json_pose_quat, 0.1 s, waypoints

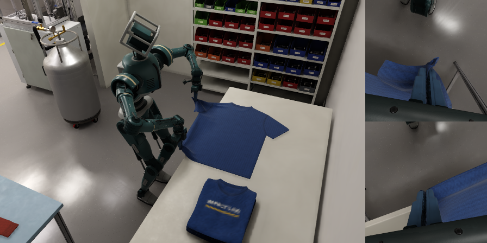R 386 -196 854, -1 9 -100, 13 99 9, 4. L 294 265 893, 0 -9 -100, -14 99 -9, 4. Base. Camera 1021 -1417 2156, -35 70 -63, 90 43 -3
{"right": {"position": [0.386, -0.196, 0.854], "rotation": [0.007, -0.064, -0.997, -0.043], "gripper": 0.004}, "left": {"position": [0.294, 0.265, 0.893], "rotation": [0.003, 0.068, -0.997, 0.045], "gripper": 0.004}, "base": [0.000, 0.000, 0.000]}

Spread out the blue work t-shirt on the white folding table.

{"right": {"position": [0.388, -0.197, 0.858], "rotation": [0.012, -0.103, -0.993, -0.064], "gripper": 0.002}, "left": {"position": [0.300, 0.266, 0.903], "rotation": [0.006, 0.108, -0.992, 0.068], "gripper": 0.002}, "base": [0.001, 0.000, 0.000]}
